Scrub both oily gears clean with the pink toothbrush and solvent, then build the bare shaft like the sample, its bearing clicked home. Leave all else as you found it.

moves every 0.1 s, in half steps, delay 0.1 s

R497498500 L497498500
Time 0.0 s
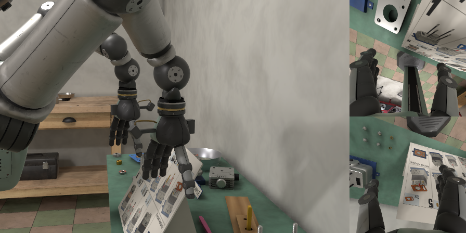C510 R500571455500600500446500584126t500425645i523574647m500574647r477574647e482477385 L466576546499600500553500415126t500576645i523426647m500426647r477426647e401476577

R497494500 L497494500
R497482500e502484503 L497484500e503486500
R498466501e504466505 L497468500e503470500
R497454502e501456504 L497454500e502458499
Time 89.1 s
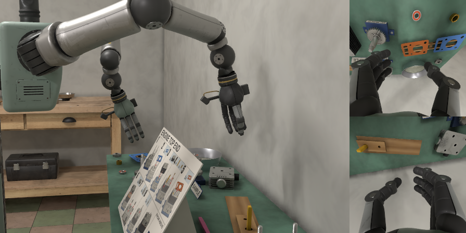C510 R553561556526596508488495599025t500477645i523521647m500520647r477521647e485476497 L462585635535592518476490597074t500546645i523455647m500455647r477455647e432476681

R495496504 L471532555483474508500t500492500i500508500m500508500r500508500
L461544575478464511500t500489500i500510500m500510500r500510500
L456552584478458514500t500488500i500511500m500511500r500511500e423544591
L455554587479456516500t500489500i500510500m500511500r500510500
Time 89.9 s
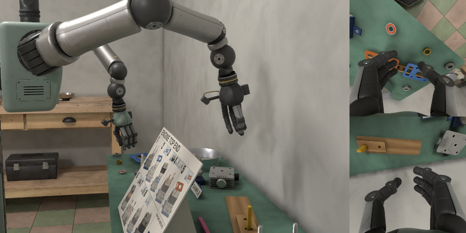C510 R553561556526596508488495599025t500477645i523521647m500520647r477521647e485477497 L447604663510599505431503573045t500531645i523469646m500469647r477469647e404493711

L475542549491474512500t500487497i500507499m500507499r500507499e462548519
L485530527496486508500t500499500i500501500m500501500r500501500e480534510
L494514509500494503500e498514501
Le506506498
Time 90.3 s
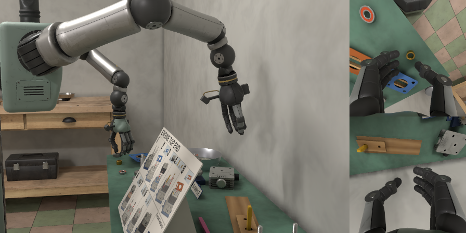C510 R553561556526596508488495599025t500477645i523521647m500520647r477521647e485476497 L441614675500600500418500557032t500524644i523474646m500474646r477474646e394503717

hold
hold
L497508502t500499500i500502500m500502500r500502500
L495520504t500497500
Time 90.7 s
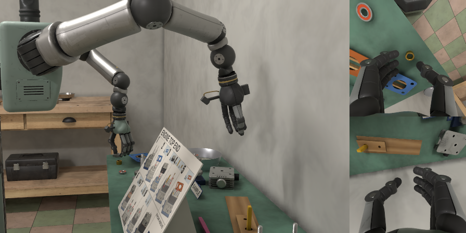C510 R553561556526596508488495599025t500477645i523521647m500520647r477521647e485476497 L441615675500600500417500557038t500528645i523473647m500473647r477473647e394503717

L494536505t500499500i500501500
L495546504
L497540502499500498500
L497526500
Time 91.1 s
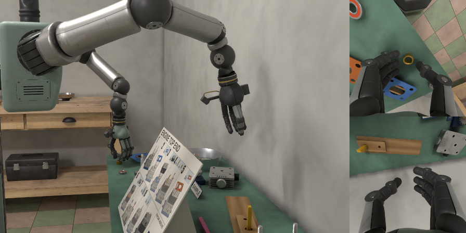C510 R553561556526596508488495599025t500477645i523521647m500520647r477521647e485476497 L440622676500600500417500556035t500527645i523474647m500474647r477475647e395507716

L497514500
hold
Lt500497500i500503500m500503500r500503500
Lt500496500i500505500m500505500r500505500
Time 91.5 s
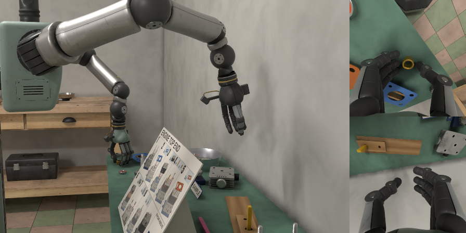C510 R553561556526596508488495599025t500477645i523521647m500520647r477521647e485476497 L440625676500600500417500556035t500527645i523474646m500475647r477475647e395509716

Lr500505500
Lt500496500i500504500m500505500r500505500
Lt500496500i500504500m500505500r500505500
Lt500496500i500504500
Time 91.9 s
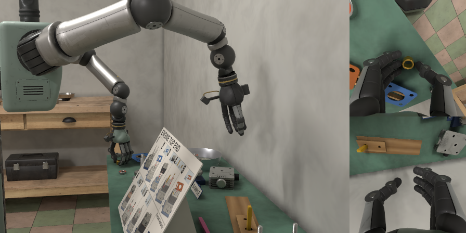C510 R553561556526596508488495599025t500477645i523521647m500520647r477521647e485476497 L440625676500600500417500556028t500525645i523479646m500479646r477480647e395509716

Lt500496500i500504500
Lt500496500
Lt500496500
Lt500500501i500499500
Lt500497499i500501500m500502500r500502500
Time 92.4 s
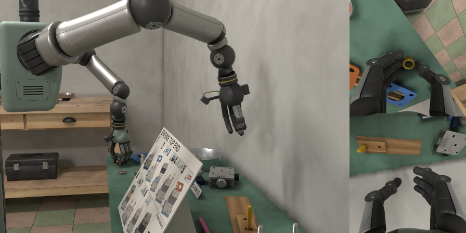C510 R553561556526596508488495599025t500477645i523521647m500520647r477521647e485476497 L440625676500600500418500557022t500522645i523483646m500482647r477484647e395509716

Lt500493498i500503499m500504499r500504499
Lt500491497i500504499m500505499r500505499
hold
Lt500492497i500503499m500506498r500503499
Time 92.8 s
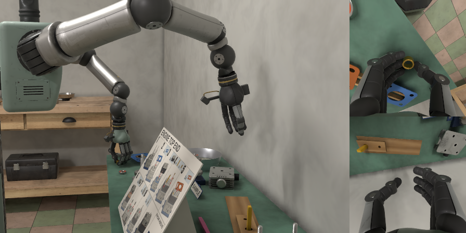C510 R553561556526596508488495599025t500477645i523521647m500520647r477521647e485476497 L440625676500600500418500557019t500520644i523486646m500483646r477487646e395509716

Lt500492498m500506499
Lt500493498
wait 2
L500490497
L501476494500502500500
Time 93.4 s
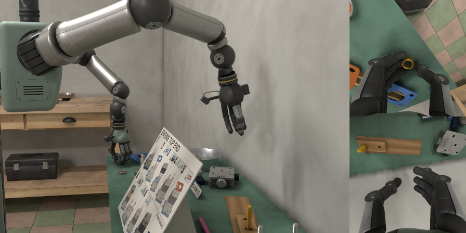C510 R553561556526596508488495599025t500477645i523521647m500520647r477521647e485476497 L440625676500600500418500557019t500519644i523488645m500483646r477489645e395509716

L505456486500508500500t500495499m500509497e510472497
L509436478500512500500t500499500i500499501m500508498r500499501
L513416468500518500500m500507498r500498501
L517404459503522500500t500499500i500499501
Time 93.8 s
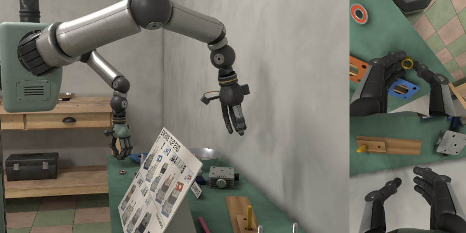C510 R553561556526596508488495599025t500477645i523521647m500520647r477521647e485476497 L441617673500600499420501561019t500519644i523488645m500482647r477489645e396504716

L523398447501526502500
L529402435501530502500e549440472
L535416423500532500500t500497499r500501500e563444460
L539434415501532502500e574454449
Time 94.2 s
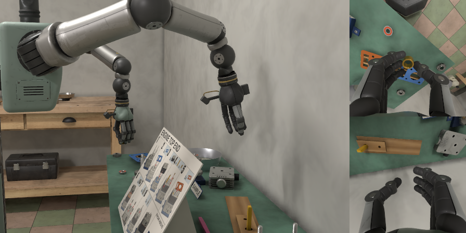C510 R553561556526596508488495599025t500477645i523521647m500520647r477521647e485476497 L447596662501600500434500575020t500520645i523487646m500482647r477488646e402493712

L546454405501534502500e586466435
L550472397500534500500t500498499m500505498r500499500e590458417
L552490387500532500500r500499500e593466404
L552504387500532500500e587490403
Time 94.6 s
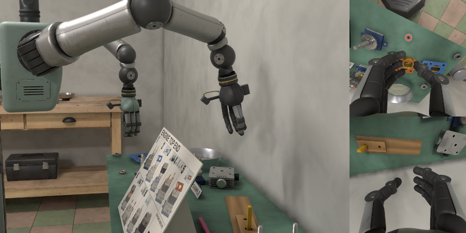C510 R553561556526596508488495599025t500477645i523521647m500520647r477521647e485476497 L456585642500600500454500589020t500520645i523487646m500483647r477488646e420483698

L547518396498528501500e575512410
L542526410497524500500e561520418
L530526434499518498500t500496499
L520526454499514498500t500495499i500501500m500505499r500501500
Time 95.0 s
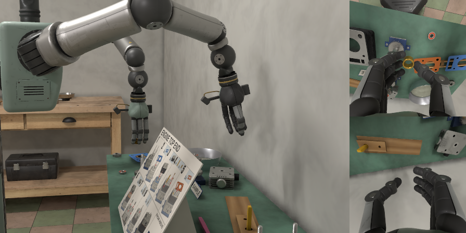C510 R553561556526596508488495599025t500477645i523521647m500520647r477521647e485476497 L468589619499600500474500597020t500521645i523487646m500483647r477488646e436483678

L513522470499510498500t500496499
L505520486
L500510497t500498500i500499500
L498502501i500499500m500505498r500499500
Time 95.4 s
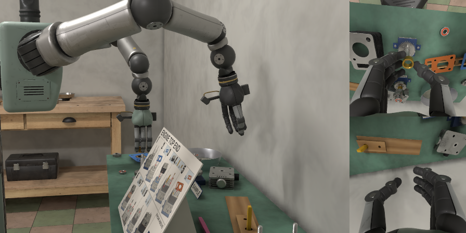C510 R553561556526596508488495599025t500477645i523521647m500520647r477521647e485476497 L471594612500600500481500598020t500520645i523488646m500482647r477488646e441487670

hold
Lt500497499
Lm500504499
Lt500498499
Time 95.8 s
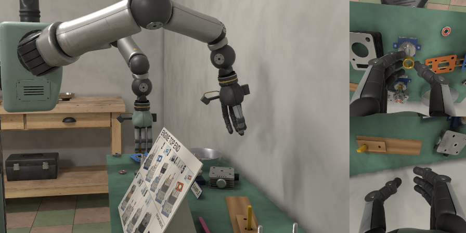C510 R553561556526596508488495599025t500477645i523521647m500520647r477521647e485476497 L471594612500600500481500598020t500521645i523487646m500483647r477488646e441488670

L497498502
L495498504
Lt500497499
hold
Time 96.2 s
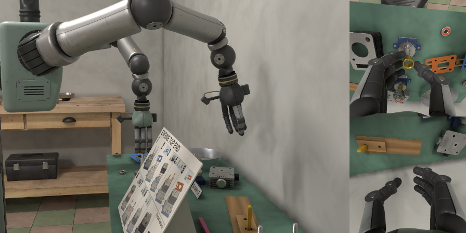C510 R553561556526596508488495599025t500477645i523521647m500520647r477521647e485476497 L471594612500600500481500598020t500521645i523487646m500483647r477488646e441487671

hold
L498500501
L502500499
L504502499
L506502498
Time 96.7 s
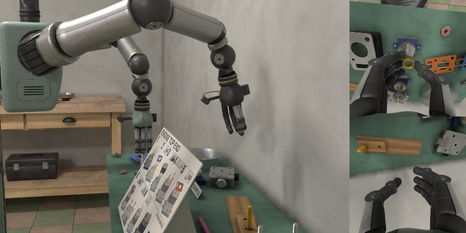C510 R553561556526596508488495599025t500477645i523521647m500520647r477521647e485476497 L471595612500600500481500598020t500521645i523487646m500483647r477488646e441488671

L504504499
L502506499
L500506500
L500508500
